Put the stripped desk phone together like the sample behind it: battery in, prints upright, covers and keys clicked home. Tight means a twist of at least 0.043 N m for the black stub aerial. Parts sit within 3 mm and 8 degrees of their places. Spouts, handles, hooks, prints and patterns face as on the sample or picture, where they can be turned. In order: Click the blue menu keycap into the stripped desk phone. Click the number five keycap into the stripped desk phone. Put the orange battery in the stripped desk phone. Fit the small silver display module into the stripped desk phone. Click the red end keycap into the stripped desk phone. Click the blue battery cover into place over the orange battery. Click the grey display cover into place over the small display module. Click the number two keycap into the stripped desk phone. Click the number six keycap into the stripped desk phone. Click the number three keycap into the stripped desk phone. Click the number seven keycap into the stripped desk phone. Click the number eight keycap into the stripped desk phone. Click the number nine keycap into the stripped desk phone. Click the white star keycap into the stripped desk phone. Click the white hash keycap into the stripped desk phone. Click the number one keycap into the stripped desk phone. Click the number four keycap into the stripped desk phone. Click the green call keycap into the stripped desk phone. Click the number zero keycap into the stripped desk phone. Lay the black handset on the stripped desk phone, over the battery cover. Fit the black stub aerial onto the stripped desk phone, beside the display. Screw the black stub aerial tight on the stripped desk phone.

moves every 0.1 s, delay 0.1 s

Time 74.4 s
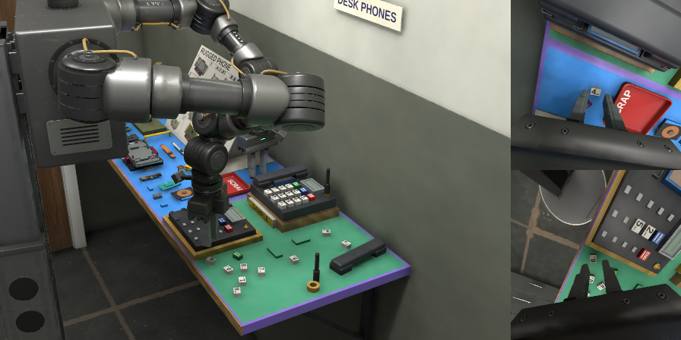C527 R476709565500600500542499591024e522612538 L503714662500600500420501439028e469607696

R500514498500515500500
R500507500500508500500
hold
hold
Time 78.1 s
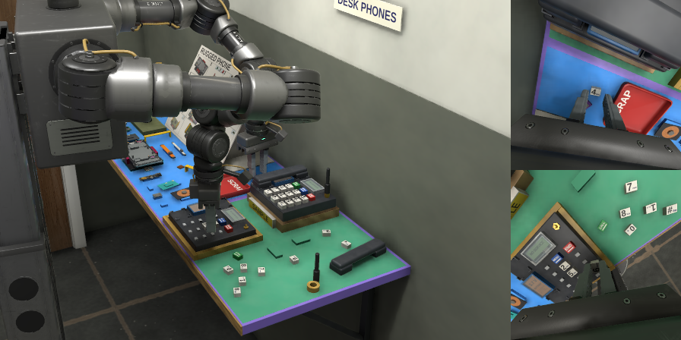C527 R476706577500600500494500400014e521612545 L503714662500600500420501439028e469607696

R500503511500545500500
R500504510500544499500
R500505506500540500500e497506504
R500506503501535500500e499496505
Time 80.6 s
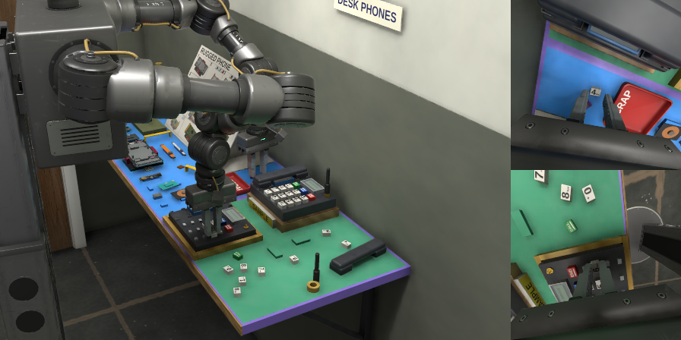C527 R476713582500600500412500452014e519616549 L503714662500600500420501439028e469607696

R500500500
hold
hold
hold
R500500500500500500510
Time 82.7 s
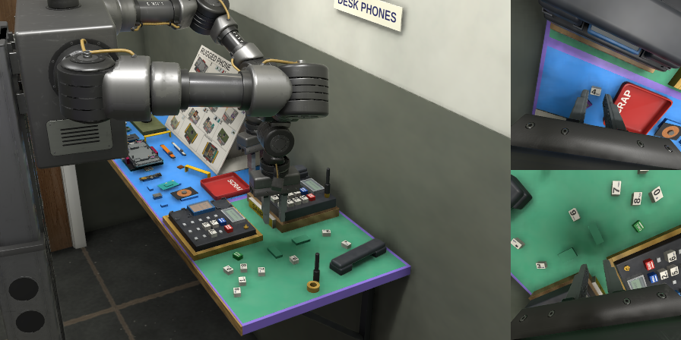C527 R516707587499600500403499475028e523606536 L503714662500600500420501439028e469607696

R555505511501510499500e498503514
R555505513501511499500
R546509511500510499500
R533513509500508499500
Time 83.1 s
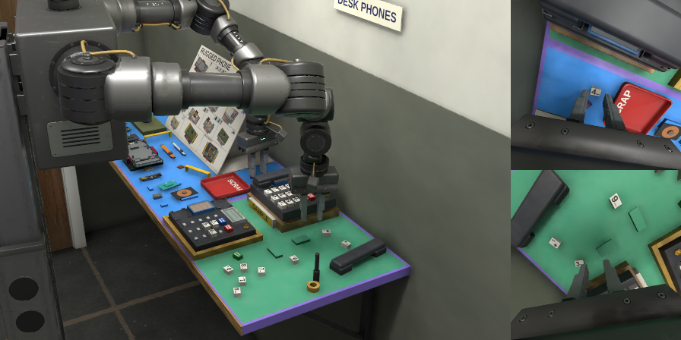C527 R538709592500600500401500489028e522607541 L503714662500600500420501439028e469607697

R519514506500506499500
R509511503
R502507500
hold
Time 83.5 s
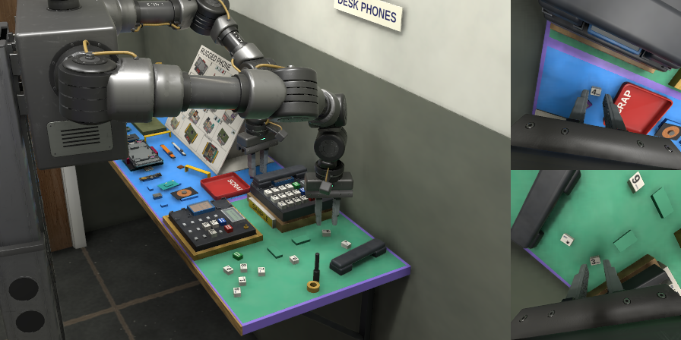C527 R545714594500600500400500496028e520612548 L503714662500600500420501439028e469607697

R500501500500501500500
hold
hold
R500507500
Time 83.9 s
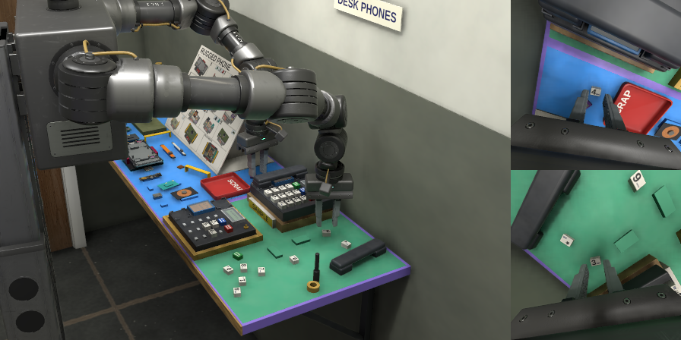C527 R545714594500600500400500497028e519613548 L503714662500600500420501439028e469607697

R499513499
R499516499
R500512500
R500508501
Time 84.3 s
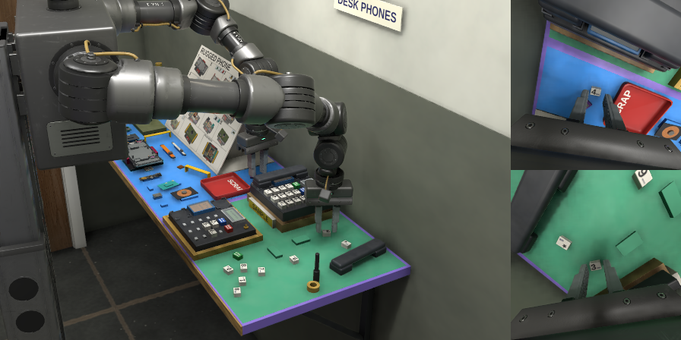C527 R545719594500600500400500497028e518616549 L503714662500600500420501439028e469607697

R500504500500500500472
R500502500
hold
R500500500
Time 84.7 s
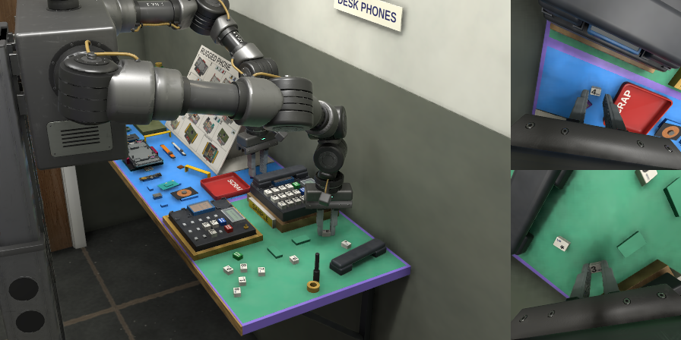C527 R545721594500600500400500497020e518618550 L503714662500600500420501439028e469607697

R500499500
R500494500
R499487499500499499500
R493479497500491500500
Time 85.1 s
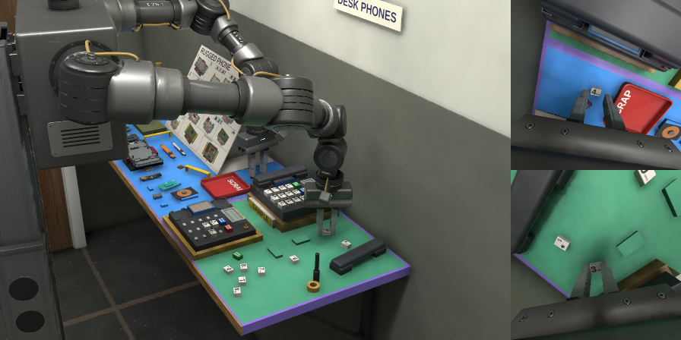C527 R545719594500600500400500497019e518618550 L503714662500600500420500439028e469607697

R483475494500481500500
R469476490500470500500e510469478
R454481486500461501500
R446488485500456501500
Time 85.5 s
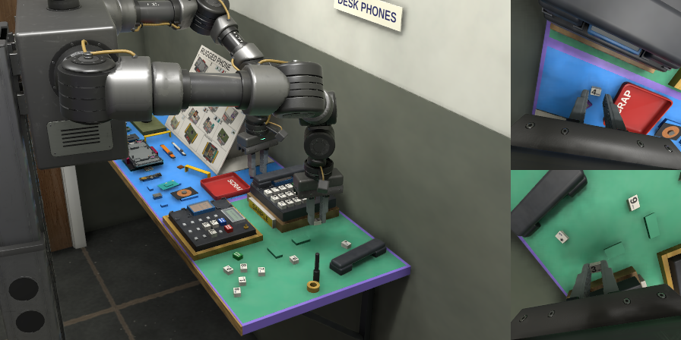C527 R536710591501600500406501466019e522608543 L503714662500600500420500439028e469607697

R444493486500455501500
R443495488499455501500
R442496490499455501500e499488506
R442498491500455500500e497492513
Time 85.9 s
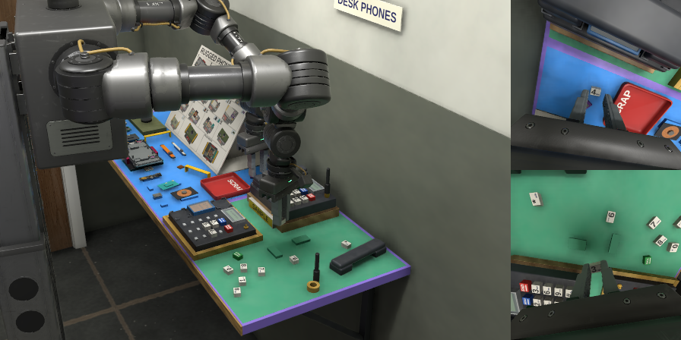C527 R514707586500600500444500417019e523601538 L503714662500600500420501439028e469607696

R443499492500456500500e496494518
R442500494500456501500
R445500497499456501500
R456503502499459500500
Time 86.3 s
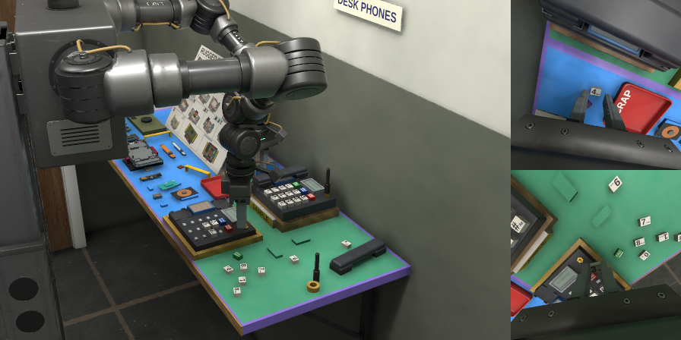C527 R490706582500600500504500400019e522598544 L503714662500600500420501439028e469607696

R470506506500465500500
R485508507500476501500
R498507505500487501500
R503504502500495500500
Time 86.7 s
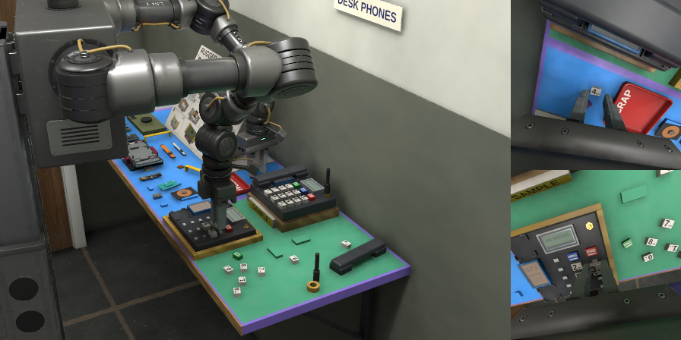C527 R480709584500600500545500411019e518601555 L503714663500600500420501439028e469607696

hold
hold
R499500500500500500500
hold
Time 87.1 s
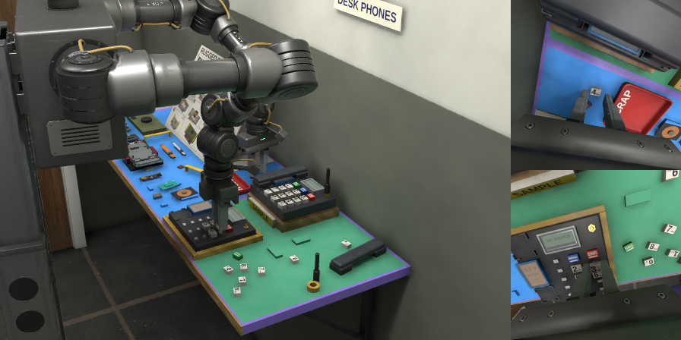C527 R480710585500600500548500412019e518602555 L503714662500600500420501439028e469607696

R500502500
R500505500
R499507501
R499507501
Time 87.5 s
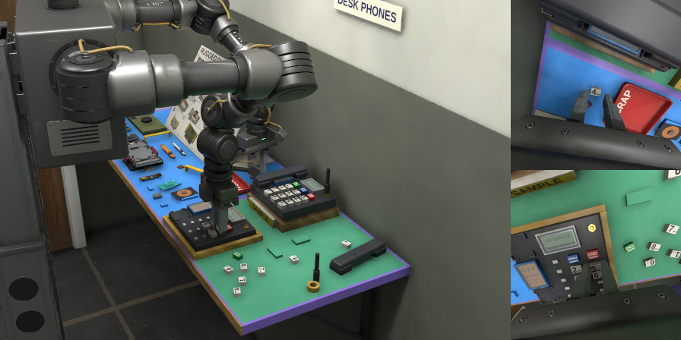C527 R480711585500600500548500412019e518603555 L503714662500600500420501439028e469607696

R500507500e500511497
R500507500e501514494
R500509500e501515494
R499510500
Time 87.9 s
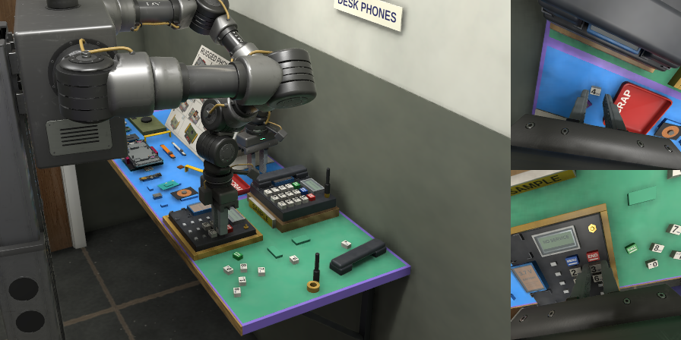C527 R480713585501600500548499412019e518606554 L503714662500600500420501439028e469607696

R499510500
hold
R499508500
R499504500
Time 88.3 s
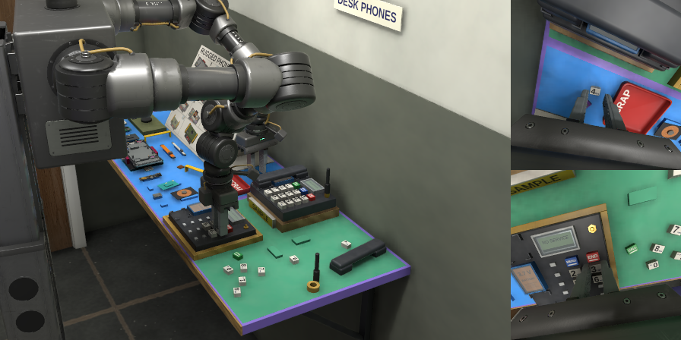C527 R480713585501600500548499412019e518608553 L502714662501600500420501439028e469607696

R499502500
hold
hold
R500500500500500500500
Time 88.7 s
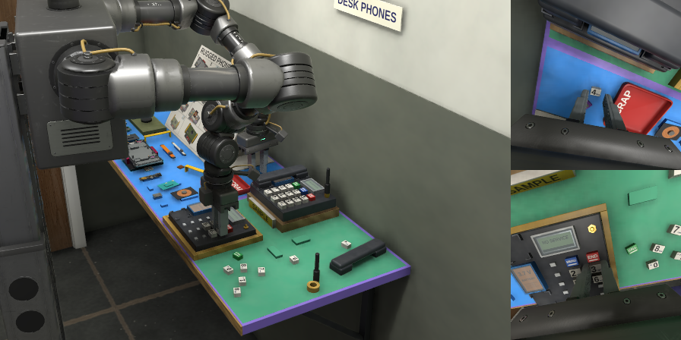C527 R480713585500600500548500412019e518608553 L503714662500600500420501439028e469607696

hold
hold
hold
R500500500500500500510
R500500500500500500505
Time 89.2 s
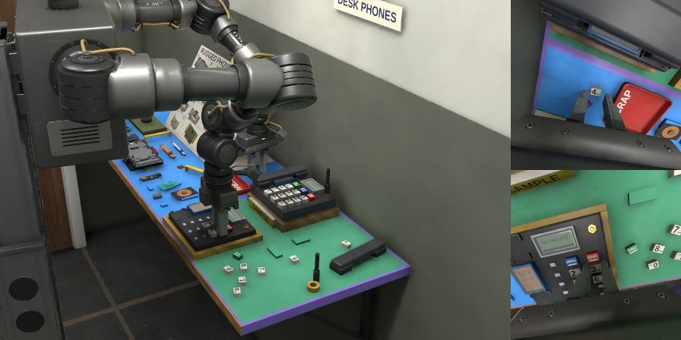C527 R480713585500600500548500412019e518608553 L503714662500600500420501439028e469607697

hold
hold
R499499500
R499495500
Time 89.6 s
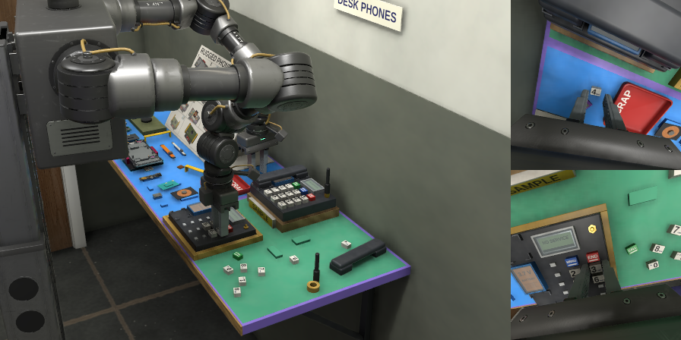C527 R480713585500600500548500412024e518608553 L503714662500600500420501439028e469607697

R500490500500501500500
R505487494500503500500
R511486485500505500504
R519490474500509500500
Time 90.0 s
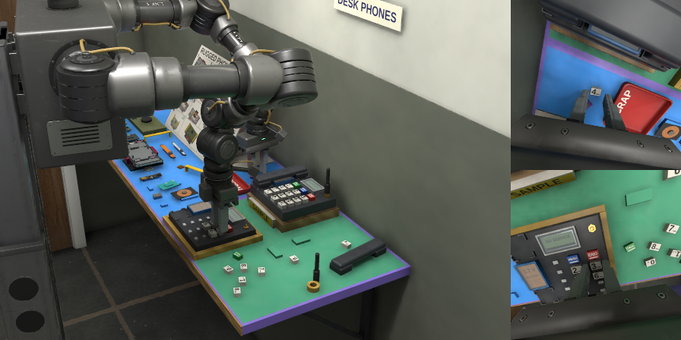C527 R481710584500600500546500411024e519605552 L503714662500600500420501439028e469607696

R526494465500513500500
R531498460500515500500
R531500459500514500500e510503438
R531503459500514500500e505508437
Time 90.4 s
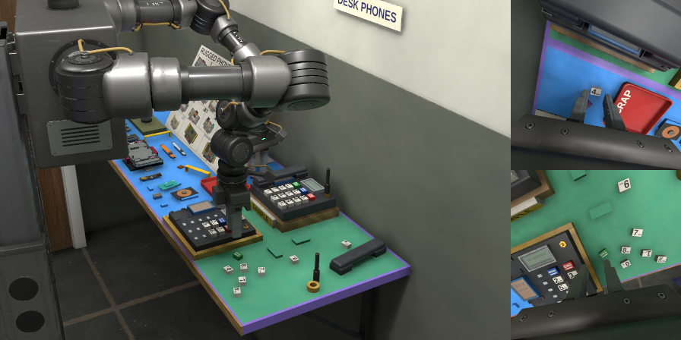C527 R491707572500600500531500405028e524601535 L503714662500600500420501439028e469607696

R530506460500515500500e501506442
R524511469500514500500
R516516479500512500500e497514470
R508516489500508500500e497518480
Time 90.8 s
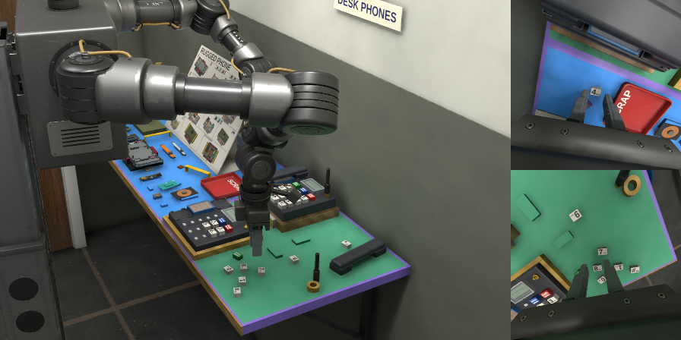C527 R503709556500600500512500401028e525604512 L503714662500600500420501439028e469607697

R503512496500505500500e497517489
R501506500e498511496
Re499505499
hold
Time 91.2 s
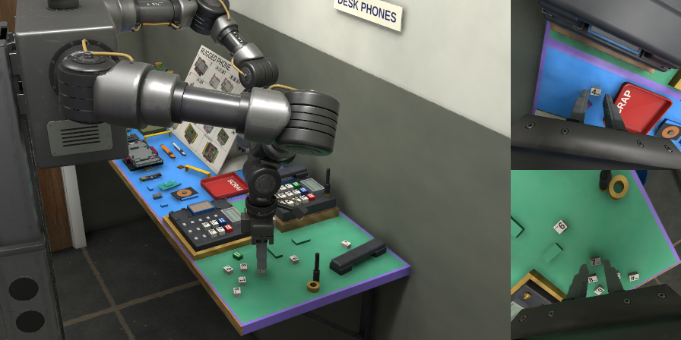C527 R505714554500600500503500400028e524610507 L503714662500600500420501439028e469607697

hold
R499507501500501500500
R499513501
R499515500
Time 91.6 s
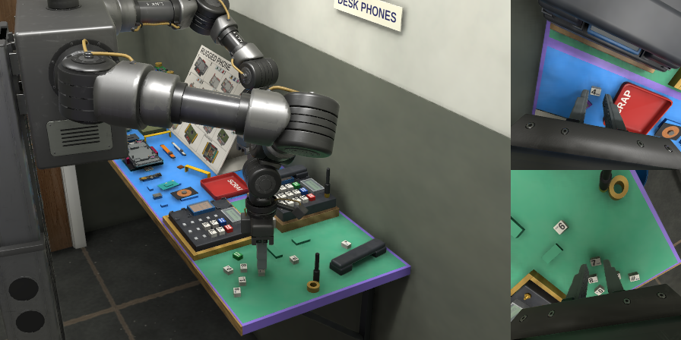C527 R505715554500600500503500400028e524611507 L503714662500600500420501439028e469607696

R500513499
R500509500
hold
R500501501
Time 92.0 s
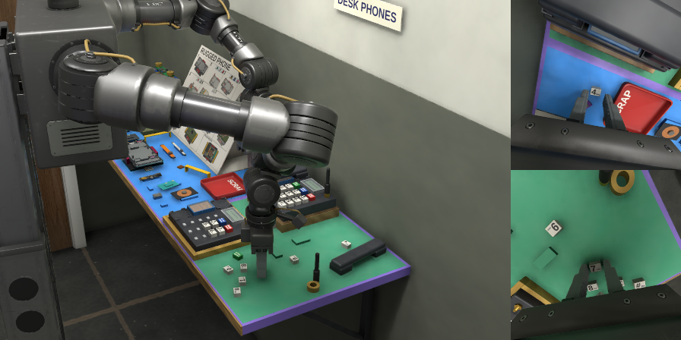C527 R505720554500600500503500400028e523615507 L503714662500600500420501439028e469607696

hold
R500500500500500500472
hold
hold
hold
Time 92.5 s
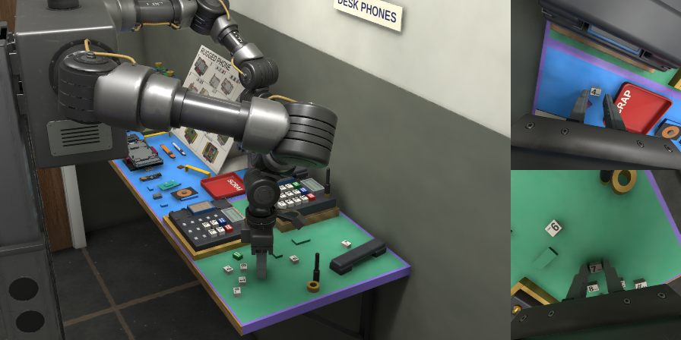C527 R505721554500600500503500400027e523616507 L503714662500600500420501439028e469607696

hold
hold
R499497500
R499492500
R499483501500499500500
